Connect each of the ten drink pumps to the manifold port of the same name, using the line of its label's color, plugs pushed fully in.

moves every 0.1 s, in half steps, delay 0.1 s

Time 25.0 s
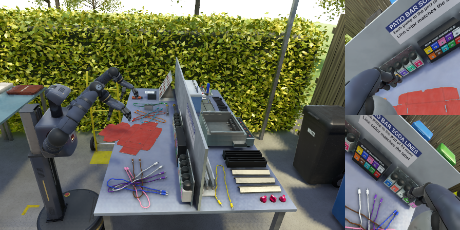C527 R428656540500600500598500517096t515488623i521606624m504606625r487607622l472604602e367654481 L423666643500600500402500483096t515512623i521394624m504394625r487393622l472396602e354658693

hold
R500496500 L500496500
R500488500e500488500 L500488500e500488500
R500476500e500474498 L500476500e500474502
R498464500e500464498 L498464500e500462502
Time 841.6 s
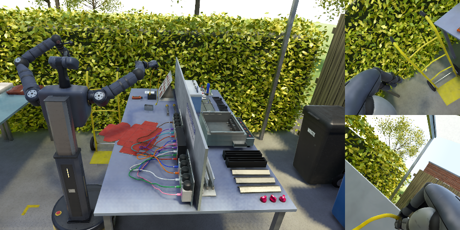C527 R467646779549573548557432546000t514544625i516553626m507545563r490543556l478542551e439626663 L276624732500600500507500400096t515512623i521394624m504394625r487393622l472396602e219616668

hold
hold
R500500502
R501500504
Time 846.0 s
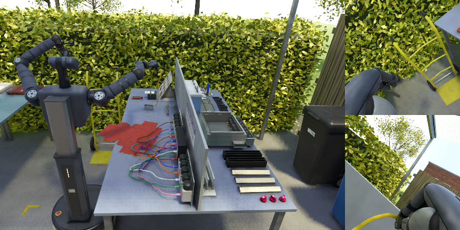C527 R467646779549573548557431546000t514544625i516553626m507545563r490543556l478542551e439626664 L276624732500600500507500400096t515512623i521394624m504394625r487393622l472396602e219616668

hold
hold
hold
hold
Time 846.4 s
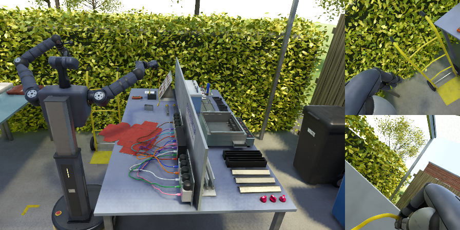C527 R467646779549573548557431546000t514544625i516553626m507545563r490543556l478542551e439626664 L276624732500600500507500400096t515512623i521394624m504394625r487393622l472396602e219616668

hold
hold
hold
hold
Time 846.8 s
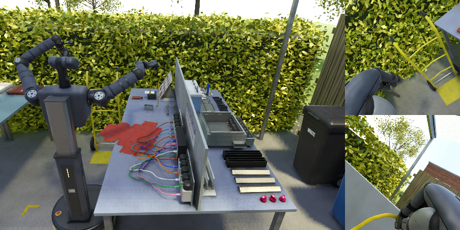C527 R467646779549573548557431546000t514544625i516553626m507545563r490543556l478542551e439626664 L276624732500600500507500400096t515512623i521394624m504394625r487393622l472396602e219616668

hold
hold
hold
hold
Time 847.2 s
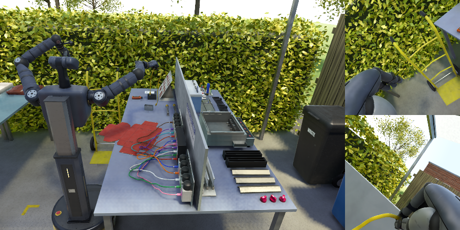C527 R467646779549573548557431546000t514544625i516553626m507545563r490543556l478542551e439626664 L276624732500600500507500400096t515512623i521394624m504394625r487393622l472396602e219616668

hold
hold
hold
hold
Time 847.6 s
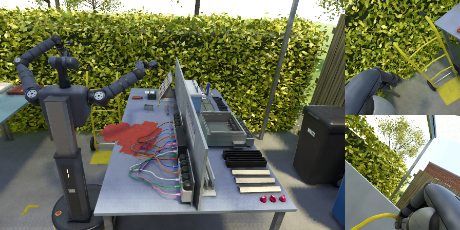C527 R467646779549573548557431546000t514544625i516553626m507545563r490543556l478542551e439626664 L276624732500600500507500400096t515512623i521394624m504394625r487393622l472396602e219616668

hold
hold
hold
hold
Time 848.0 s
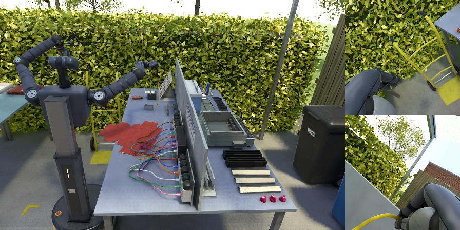C527 R467646779549573548557431546000t514544625i516553626m507545563r490543556l478542551e439626664 L276624732500600500507500400096t515512623i521394624m504394625r487393622l472396602e219616668

hold
hold
hold
hold
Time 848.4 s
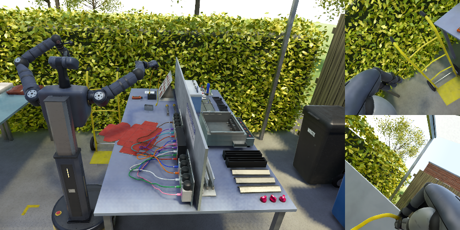C527 R467646779549573548557431546000t514544625i516553626m507545563r490543556l478542551e439626664 L276624732500600500507500400096t515512623i521394624m504394625r487393622l472396602e219616668

hold
hold
hold
hold
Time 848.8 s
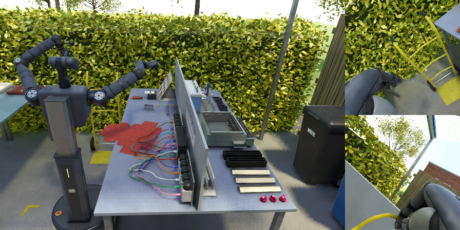C527 R467646779549573548557431546000t514544625i516553626m507545563r490543556l478542551e439626664 L276624732500600500507500400096t515512623i521394624m504394625r487393622l472396602e219616668

hold
hold
hold
hold
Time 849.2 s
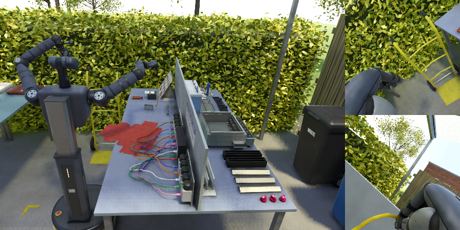C527 R467646779549573548557431546000t514544625i516553626m507545563r490543556l478542551e439626664 L276624732500600500507500400096t515512623i521394624m504394625r487393622l472396602e219616668

hold
hold
hold
hold
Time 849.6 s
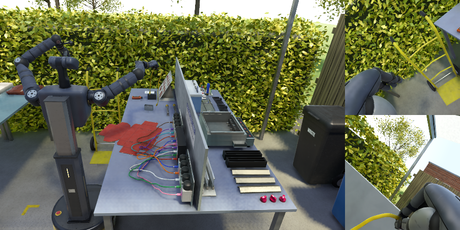C527 R467646779549573548557431546000t514544625i516553626m507545563r490543556l478542551e439626664 L276624732500600500507500400096t515512623i521394624m504394625r487393622l472396602e219616668

hold
hold
hold
hold
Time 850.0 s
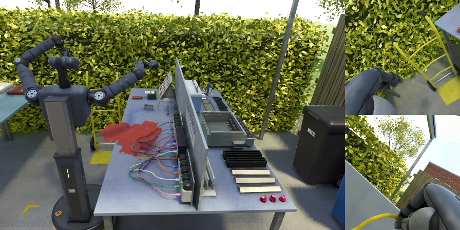C527 R467646779549573548557431546000t514544625i516553626m507545563r490543556l478542551e439626664 L276624732500600500507500400096t515512623i521394624m504394625r487393622l472396602e219616668

hold
hold
hold
R500502498500500502500
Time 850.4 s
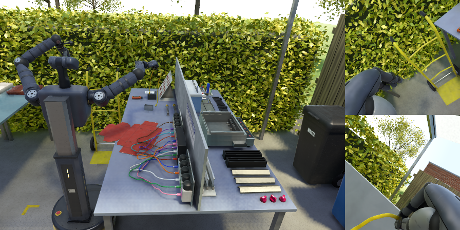C527 R467646779549573548557431546000t514544625i516553626m507545563r490543556l478542551e439626664 L276624732500600500507500400096t515512623i521394624m504394625r487393622l472396602e219616668

R499522496497500504500
R497542491495498503500
R498556487495498505500
R498560486495498507500
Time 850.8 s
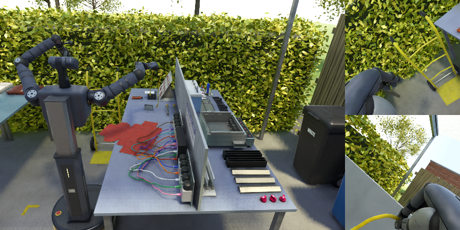C527 R466651778547574547558433547000t514544625i516553626m507545563r490543556l478542551e440628663 L276624732500600500507500400096t515512623i521394624m504394625r487393622l472396602e219616668

R495562483495498507500
R492562478495498507500
R489560472495498507500
R486558465495498507500
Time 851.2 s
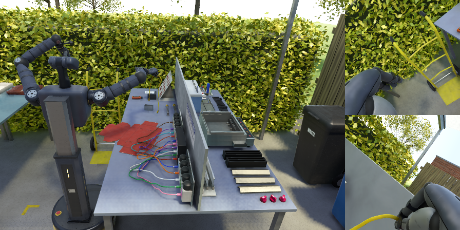C527 R465665774543579545560438551000t514544625i516553626m507545563r490543556l478542551e443632661 L276624732500600500507500400096t515512623i521394624m504394625r487393622l472396602e219616668

R483558460495496507500
R481558456493496507500
R478560453493498507500
R476560451492498509500
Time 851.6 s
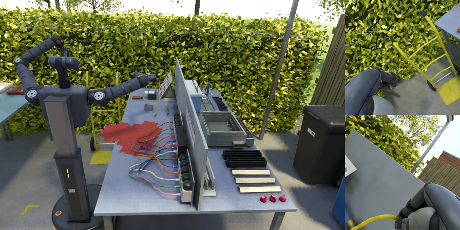C527 R462678766538583542562444555000t514544625i516553626m507545563r490543556l478542551e448638654 L276624732500600500507500400096t515512623i521394624m504394625r487393622l472396602e219616668

R476562449490496508500
R474564449490496508500
R473566447490498508500
R471566444490498508500
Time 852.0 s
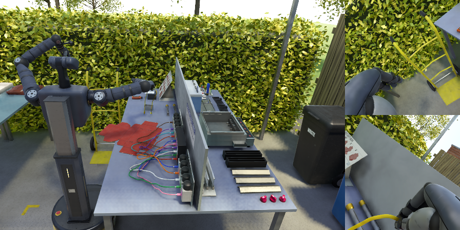C527 R456692754532587537564451559000t514544625i516553626m507545563r490543556l478542551e453645647 L276624732500600500507500400096t515512623i521394624m504394625r487393622l472396602e219616668

R471566444490498508500
R471566444490498508500
R471566444490496508500
R473566445490496508500
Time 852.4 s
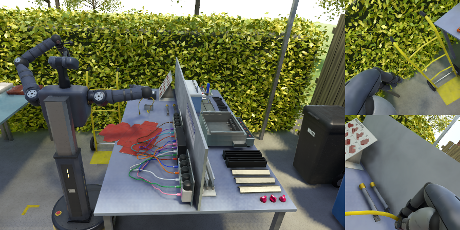C527 R449707742525591531566460564000t514544625i516553626m507545563r490543556l478542551e456655640 L276624732500600500507500400096t515512623i521394624m504394625r487393622l472396602e219616668

R473566445488498508500
R473566447488498508500
R473564447490498508500
R471562446491498507500e501530472
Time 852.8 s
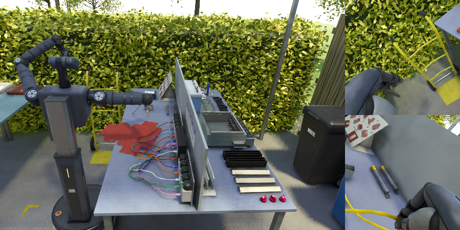C527 R443722729519595524567469568000t514544625i516553626m507545563r490543556l478542551e458665632 L276624732500600500507500400096t515512623i521394624m504394625r487393622l472396602e219616668

R470560448491498507500e499518480
R472560450491498507500e499516484
R472560450491498507500e499516484
R472560450491498507500e500508488
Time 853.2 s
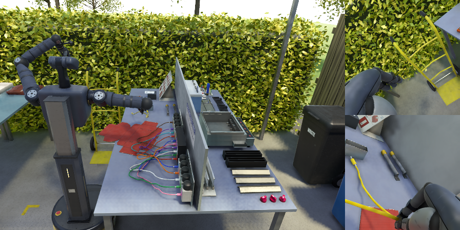C527 R437736717514597518567477571000t514544625i516553626m507545563r490543556l478542551e458671627 L276624732500600500507500400096t515512623i521394624m504394625r487393622l472396602e219616668

R470560448491498507500e501500496
R472560448491498507500e500502498
R472558450491498507500e497528481
R472558452491498507500e493546470
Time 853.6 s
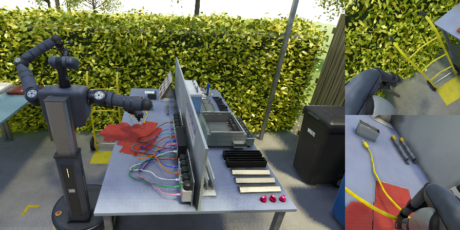C527 R430750705509599511567485573000t514544625i516553626m507545563r490543556l478542551e458672626 L276624732500600500507500400096t515512623i521394624m504394625r487393622l472396602e219616668

R473554455493498507500e490542474
R478544462493498505500e493528481
R488524478
hold
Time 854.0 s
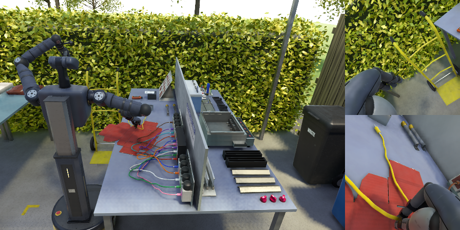C527 R425762695505600506566493575000t514544625i516553626m507545563r490543556l478542551e456681620 L276624732500600500507500400096t515512623i521394624m504394625r487393622l472396602e219616668

R500502500
hold
hold
R500508500498500502500t504524490
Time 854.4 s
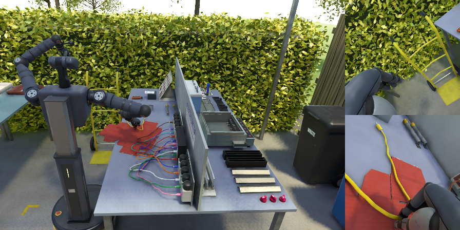C527 R424763694505600505566493575000t514544625i516553626m507545563r490543556l478542551e456682619 L276624732500600500507500400096t515512623i521394624m504394625r487393622l472396602e219616668

R500516500495500505500t503515494i503484493m500500502r500499502l500499501
R500512502t502497499i500504500m500499507r500499504l501499503
Rt502487499i499513499r500497507l501497506
Rt502485500i498516500m500498508r500498508l501498507
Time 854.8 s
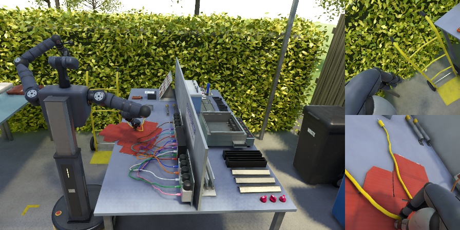C527 R424765694502600503566496575000t514543625i516553626m507545564r490543557l478541552e455683619 L276624732500600500507500400096t515512623i521394624m504394625r487393622l472396602e219616668

Rt500483499i498514499m500500502
Rt499491500i499506500m500500502r500500502
Rt500497500i500501500m500500502r500500501l500500501
Rm500500502
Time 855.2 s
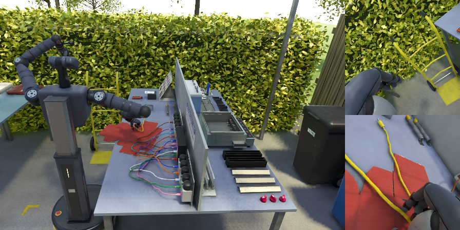C527 R424765694502600503566496575013t515528624i515568625m507543571r490540565l479539559e455683619 L276624732500600500507500400096t515512623i521394624m504394625r487393622l472396602e219616668

Ri500499500m500500502
Ri500499500
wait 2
R504476503505504505500
R504454511510508510500
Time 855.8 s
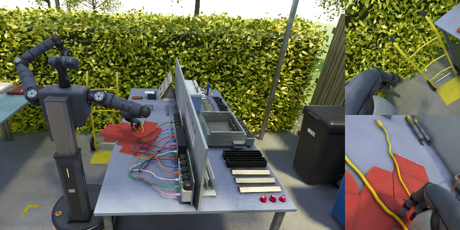C527 R424765694502600503566496575014t515526625i515568625m507543574r490540566l479539559e455683619 L276624732500600500507500400096t515512623i521394624m504394625r487393622l472396602e219616668

R503450527514512515500
R509454540517518517500
R511464541517518517500e498512479
R510476534516514513500e497510491
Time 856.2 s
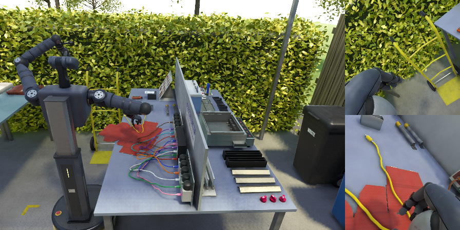C527 R425755700493599513573496568014t515526625i515568625m507543574r490540566l479539559e457677618 L276624732500600500507500400096t515512623i521394624m504394625r487393622l472396602e219616668

R507488519509508506500
R501494508
R500498502500500500500
hold
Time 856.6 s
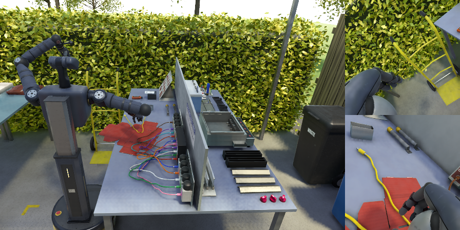C527 R426751706488597521578496562014t515527625i515568625m507543574r490540566l479539559e456679617 L276624732500600500507500400096t515512623i521394624m504394625r487393622l472396602e219616668

hold
hold
hold
Re496516487
Re485546471
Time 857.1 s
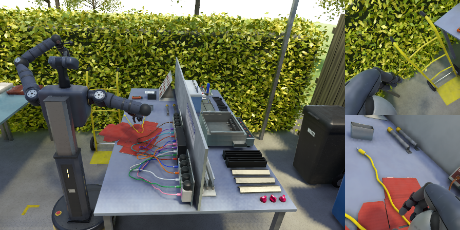C527 R426751706488597521578496563014t515526625i515568625m507543574r490540566l479539559e456679617 L276624732500600500507500400096t515512623i521394624m504394625r487393622l472396602e219616668

Re475570459
Re466578460
Re460578463
Re455576466
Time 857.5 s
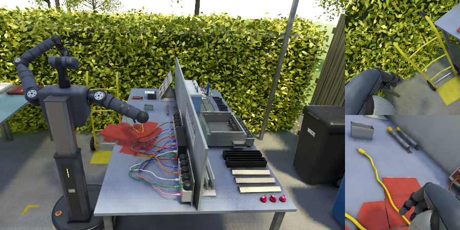C527 R426751706488597521578497563014t515526625i515568625m507543574r490540566l479539559e451692609 L276624732500600500507500400096t515512623i521394624m504394625r487393622l472396602e219616668

Re450576471
R500500500e443576476
Re438574481
Re435572487
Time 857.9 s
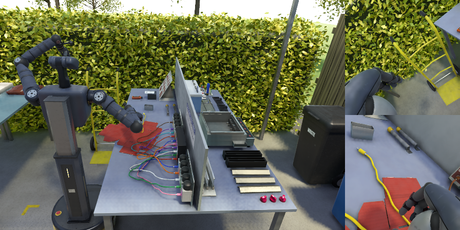C527 R426751706488597521578497563014t515527625i515568625m507543574r490540566l479539559e440709603 L276624732500600500507500400096t515512623i521394624m504394625r487393622l472396602e219616668

Re432568494
Re427564499
Re424560505
Re444542505
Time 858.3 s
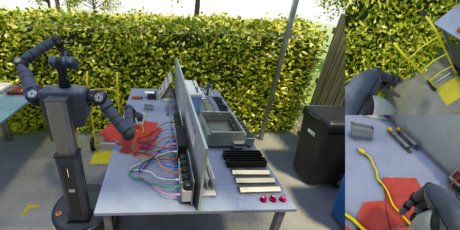C527 R426751705488597521578497563014t515526625i515568625m507543574r490540566l479539559e425724601 L276624732500600500507500400096t515512623i521394624m504394625r487393622l472396602e219616668

hold
hold
hold
B503500500
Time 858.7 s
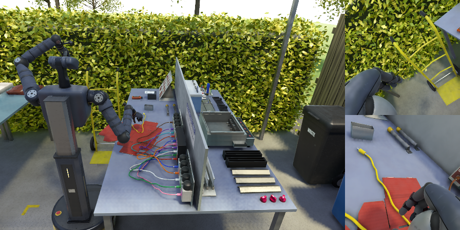C527 R426751706488597521578496563014t515526625i515568625m507543574r490540566l479539559e418729602 L276624732500600500507500400096t515512623i521394624m504394625r487393622l472396602e219616668

B514500500
B529500499
B540500499
B542500499
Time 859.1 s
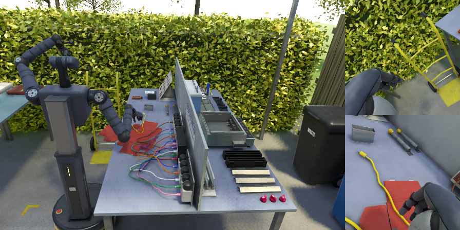C527 R426751708488597522578496563014t515526625i515568625m507543574r490540566l479539559e417729608 L276623734500600501507501400096t515512623i521394624m504394625r487393622l472396602e219616675

B535500499
B521500499
hold
hold
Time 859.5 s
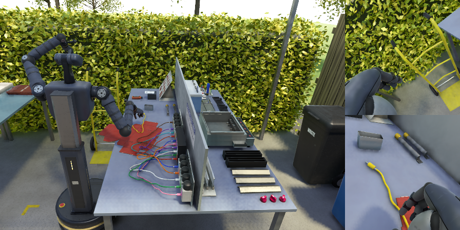C527 R425752728488597520578497562014t515527625i515568625m507543574r490540566l479539559e417729623 L275625756500600499507499400096t515512623i521394624m504394625r487393622l472396602e218616690

hold
L500500502
hold
hold
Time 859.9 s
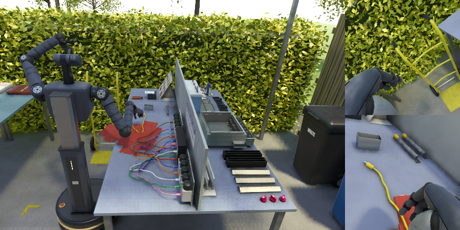C527 R425751725488597521578496562014t515527625i515568625m507543574r490540566l479539559e417729623 L275623751500600501507501400096t515512623i521394624m504394625r487393622l472396602e218616690

hold
hold
hold
hold
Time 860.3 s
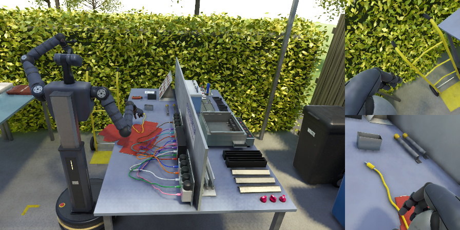C527 R425751726488597521578496562014t515527625i515568625m507543574r490540566l479539559e417729623 L275624753500600500507500400096t515512623i521394624m504394625r487393622l472396602e218616690

R480506519503502507500t500503500i500498500
R462510534508506514500t500509498i501491498m500500499r500500499l500500499
R450514544514508515500t500503499i500497499m499500500r500500501l501500500
R441516549516510515500t500509498i501491498m500500498r500500499l500501499
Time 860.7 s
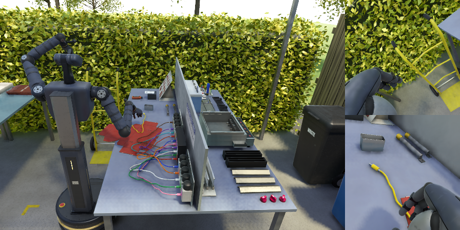C527 R421753730483596524580499561010t515529624i515565625m507543574r490540566l479539559e414732626 L275624753500600500507500400096t515512623i521394624m504394625r487393622l472396602e218616690

R436516552516510513500t500499500i500501500m500500501r500500501l500500501
R436516554518510511500t500505499i500495499m500500499r500500498l500500499
R436516554518510511500t500494502i499505502m500500502r500500501l500500501
R438518552516510511500t500495501e446520529
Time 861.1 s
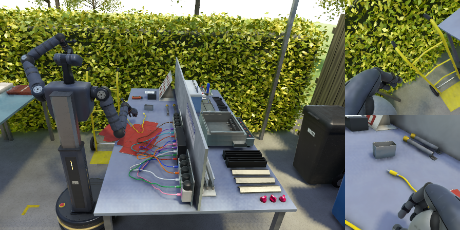C527 R409756740477591535583500555002t515534623i516560624m507543573r490540566l479539559e401739633 L275624753500600500507500400096t515512623i521394624m504394625r487393622l472396602e218616690

R438518552517510509500e469510527
R436516550517510509500e483506527
R443514545515510509500e495504530
R455512537511510506500e503500531
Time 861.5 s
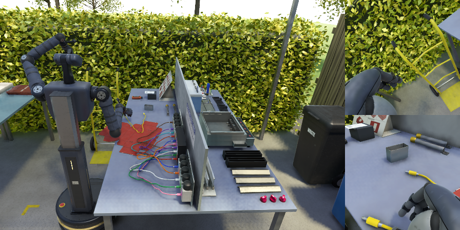C527 R392760754473582550588500548009t515529624i515564626m507543575r490540566l478539560e392742640 L275624753500600500507500400096t515512623i521394624m504394625r487393622l472396602e218616690

R476506520e505498519
R493502505502502500500e503500507
hold
hold
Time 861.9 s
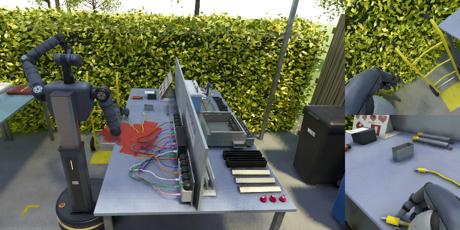C527 R386761759473579555590500543009t515529624i515564626m507543575r490540566l478539560e393742644 L275624753500600500507500400096t515512623i521394624m504394625r487393622l472396602e218616690

hold
hold
hold
R502500498
hold
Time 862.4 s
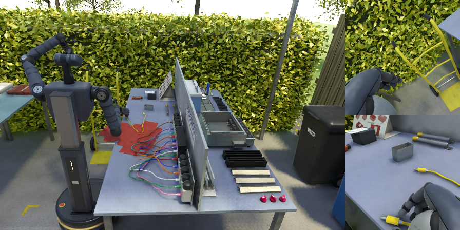C527 R386761759473579556590500543009t515529624i515564626m507543575r490540566l478539560e393742644 L275624753500600500507500400096t515512623i521394624m504394625r487393622l472396602e218616690

hold
hold
R504508515500500498500
R508518526501500496500
R504522521503500496500
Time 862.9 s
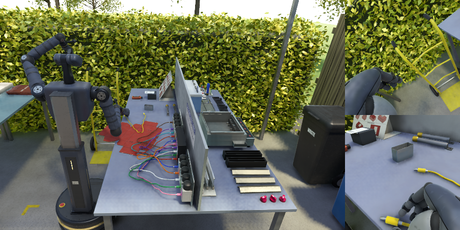C527 R387761759473579556590500543009t515529624i515564626m507543575r490540566l478539560e393742645 L275624753500600500507500400096t515512623i521394624m504394625r487393622l472396602e218616690

R501522506
R500522500500500500500
R500520498
R500512498
